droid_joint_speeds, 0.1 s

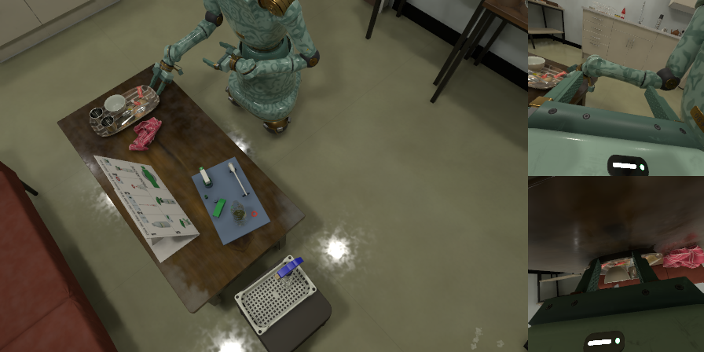R joints 16 -6 0 93 0 -48 21, 595 -219 525, 75 -7 -66, 10 100 0, 56. L joints -1 23 -19 130 -107 65 -90, 344 14 738, 13 -99 -7, -99 -13 3, 110. Torso joints 131. Base. Camera 1024 1058 1866, -30 -34 -89, -69 72 -4

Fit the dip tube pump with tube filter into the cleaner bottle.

[0.22, 0.02, 0.02, -0.23, 0.02, 0.01, 0.00, 0.49, -0.01, 0.00, 0.00, 0.01, 0.00, 0.00, 0.00, 0.00, 0.000, 0.000, 0.000, 0.00]
